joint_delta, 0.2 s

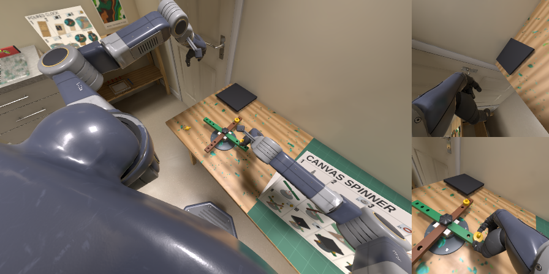R joints 18 52 -90 94 18 -65 90, 478 83 102, 0 38 -93, 100 -1 0, 11, tips 15 28 124, 15 62 126, 7 45 63, -10 43 56, -22 42 51. L joints 69 95 -80 84 72 -62 -4, 583 439 334, 12 40 -91, -96 27 -1, 30, tips 15 -16 124, 15 -77 125, 6 -44 74, -10 -40 66, -21 -39 60. Torso joints 629. Base. Head 34 57. Camera 92 41 677, 44 30 -84, 56 -83 0

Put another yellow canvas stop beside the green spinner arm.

R501496498497496504501489t501521494i503481493m500500500r500500500l500500500 Lt500500500i500500500m500500500r500500500l500500500 B500500500
